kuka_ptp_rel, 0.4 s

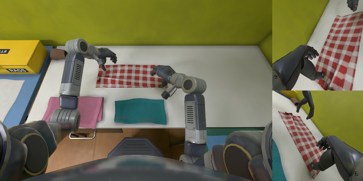R joints 0 -1 3 110 31 -63 -40, 468 -117 867, 26 14 -95, 79 54 29, 62, tips 15 8 124, 21 85 125, 4 86 125, -12 86 122, -28 88 110. L joints 21 33 -25 79 36 -78 -35, 572 157 864, 1 0 -100, -75 66 -1, 62, tips 15 -8 124, 21 -85 125, 4 -85 125, -12 -85 122, -27 -88 109. Torso joints 598. Base. Head 0 62. Camera 97 0 1440, 47 0 -88, 0 -100 0

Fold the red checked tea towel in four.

R: PTP_REL {A1 -0.77, A2 9.84, A3 -1.36, A4 -7.05, A5 3.09, A6 -11.58, A7 -5.91}
R: GRIP(62.5)
L: PTP_REL {A1 -3.45, A2 5.86, A3 -0.96, A4 -8.22, A5 7.25, A6 -1.34, A7 -9.87}
